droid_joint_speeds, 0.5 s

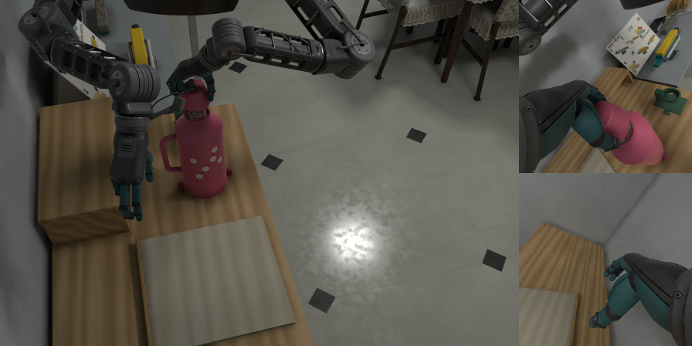R joints 85 5 -73 56 45 -80 57, 719 2 430, 1 0 -100, 99 -13 1, 83, tips 15 -2 124, 24 96 125, 6 95 125, -10 41 66. L joints 44 44 -49 132 87 -82 -28, 321 58 350, 0 1 -100, 22 98 1, 68, tips 16 -6 125, 24 -89 125, 6 -90 125, -10 -43 56. Torso joints 486. Base. Camera 1380 248 1263, -66 -1 -75, -2 100 0

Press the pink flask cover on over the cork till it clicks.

[0.00, 0.00, 0.00, 0.00, 0.00, 0.00, 0.00, 0.14, 0.000, 0.000, 0.000, 0.000, 0.000, 0.000, 0.000, 0.000, 0.000, 0.000, 0.000, 0.000, -0.14, 0.04, -0.08, -0.04, -0.13, 0.12, -0.13, 0.44, 0.000, 0.000, 0.000, 0.000, 0.000, 0.000, 0.000, 0.000, 0.000, 0.000, 0.000, 0.000, 0.000, 0.000, 0.000, 0.000]
